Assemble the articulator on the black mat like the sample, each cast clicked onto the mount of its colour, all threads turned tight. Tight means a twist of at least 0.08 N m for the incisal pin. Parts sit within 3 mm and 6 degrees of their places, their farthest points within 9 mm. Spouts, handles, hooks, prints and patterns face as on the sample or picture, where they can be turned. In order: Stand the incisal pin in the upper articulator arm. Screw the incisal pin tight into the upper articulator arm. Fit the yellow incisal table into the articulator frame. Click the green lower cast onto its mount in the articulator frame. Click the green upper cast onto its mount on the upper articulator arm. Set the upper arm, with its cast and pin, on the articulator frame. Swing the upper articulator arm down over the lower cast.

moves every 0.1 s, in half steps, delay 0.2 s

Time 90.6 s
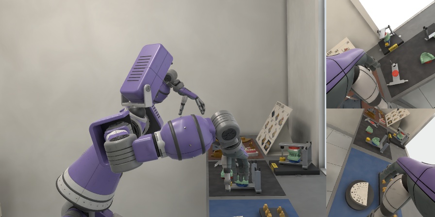C508 R545603512500600500548500588085t515497625i521597625m504597625r487597621e465570492 L532576713500600500401500512096t515512623i521394624m504394625r487393622e461579743

B499488499
B499491500
B499495500
hold
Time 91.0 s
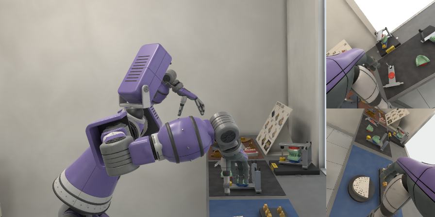C508 R543603508500600500548500588085t515497625i521597625m504597625r487597621e464570486 L531576708500600500401500513096t515512623i521394624m504394625r487393622e460579737

hold
hold
hold
hold
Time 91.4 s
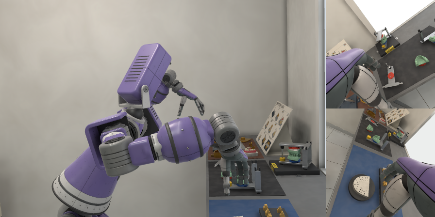C508 R543603507500600500548500588085t515497625i521597625m504597625r487597621e463570486 L531576708500600500401500513096t515512623i521394624m504394625r487393622e460579737

L506510491500492500500t500498501i500502501m500502500r500502500
L515522481500484500500t500496501i500505501m500505500r500505500
L528540465500470500500t500496501r500505500
L538554449500456500500t500494501i500505500m500505500r500505500
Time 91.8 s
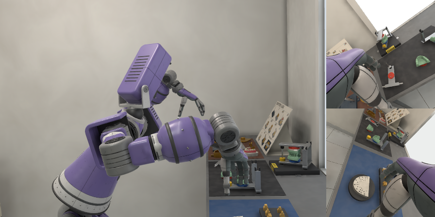C508 R543603507500600500548500588085t515497625i521597625m504597625r487597621e463570486 L532578706500600500400500507096t515510624i521397625m504396625r488395622e460579737

L549572434500444500500t500495501i500502500m500501500r500504500
L556582427500438500500t500485502i500508501m500504500
L561588420500432500500t500498500i500502500m500501500
L561586420500430498500t500490501i500507501m500504500
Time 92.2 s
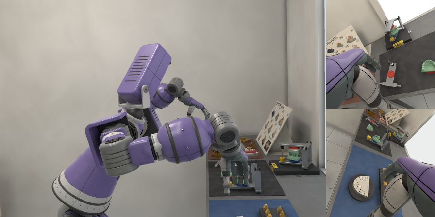C508 R543603507500600500548500588085t515497625i521597625m504597625r487597621e463570486 L542591694499600500404500472086t515502625i521402626m504400625r488401622e471574737

L559586421500432498500t500507499i500497500m500501500e659472448
Re498496502 L559588421500432498500e658464428
L560586423500432498500i500496499e647452409
L558584427500434498500e630452398
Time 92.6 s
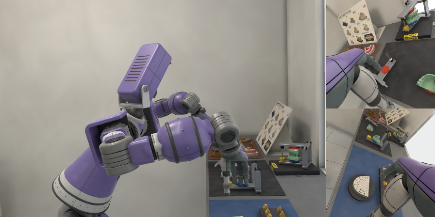C508 R543603507500600500548500588085t515497625i521597625m504597625r487597621e463569486 L554609678499600500428499431084t515502625i521404626m504403625r488401622e502568727

L548574437500444500500e604460398
L538562451500456500500e576476414
L525546467500470498500e550492436
L513530481500484498500
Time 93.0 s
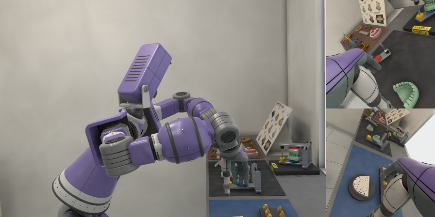C508 R543603507500600500548500588085t515497625i521597625m504597625r487597621e463570486 L564625665499600500460500408087t515504625i521403625m504403625r488401622e524560708

L505514493500494500500
hold
hold
hold
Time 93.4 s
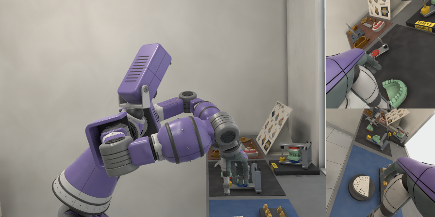C508 R543603507500600500548500588085t515497625i521597625m504597625r487597621e463570486 L566629662499600500468500405087t515504625i521403625m504403625r488401622e528560703

L500508500
L500520500498500498500
L502536502
L502546502
L502550500
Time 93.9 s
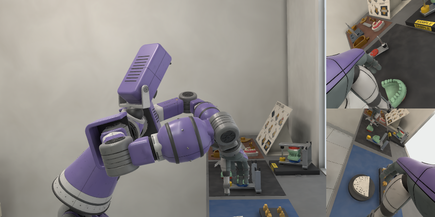C508 R543603507500600500548500588085t515497625i521597625m504597625r487597621e463570486 L566633662500600499468499405087t515504625i521403625m504403625r488401622e528562703

L500546498
L500532498
L500518500
L500508502
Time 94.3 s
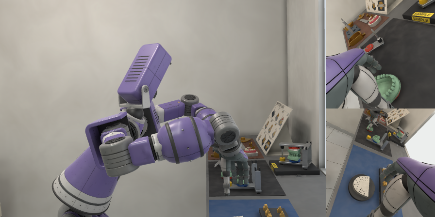C508 R543603507500600500548500588085t515497625i521597625m504597625r487597621e463570486 L566641662500600499468499405087t515504625i521403625m504403625r488401622e530566701

hold
L500500500
hold
Lt500499499i500504500m500503500r500503500
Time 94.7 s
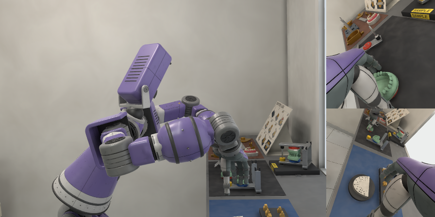C508 R543603507500600500548500588085t515497625i521597625m504597625r487597621e463570486 L566643662500600499468499405087t515504625i521403625m504403625r488401622e530566701

Lt500497499i500506500m500505500r500505500
Lt500496500m500505500r500505500
Lt500495500i500506500m500505500r500505500
Lt500494500i500506500m500505500r500505500
Li500506500m500505500r500505500
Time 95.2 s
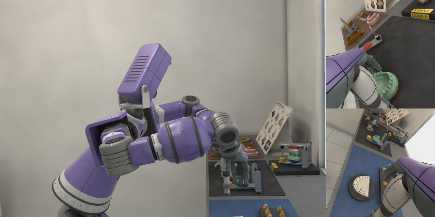C508 R543603507500600500548500588085t515497625i521597625m504597625r487597621e463570486 L566643662500600499468499405075t515500624i521410625m504409625r488408622e530566701

Lt500495500i500506500m500505500r500505500
Lt500495500i500506500m500505500r500505500
Lt500495500i500506500m500499500r500505500
Lt500495500i500505500m500498500r500505500
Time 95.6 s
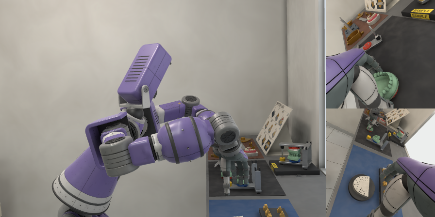C508 R543603507500600500548500588085t515497625i521597625m504597625r487597621e463570486 L566643662500600499468499405064t515494624i521417625m504413625r488413622e530566701

Lt500492500m500503500r500506500
Lt501477498i500512499m500508499
Lt502463493i499521497m500513498
Lt503460491i499523496m500512498
